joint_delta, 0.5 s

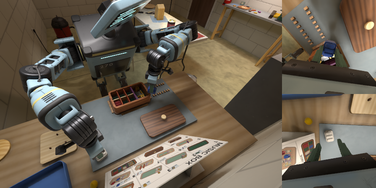R joints 139 26 -111 56 -69 90 102, 654 -255 119, -1 0 -100, -96 -27 1, 54. L joints 149 34 -107 112 112 -82 121, 448 133 123, 0 1 -100, 75 -67 -1, 37. Torso joints 361. Base. Camera 880 -180 681, -57 31 -76, 45 89 3

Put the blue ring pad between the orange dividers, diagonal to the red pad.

L472337576496508516353495 B500500500
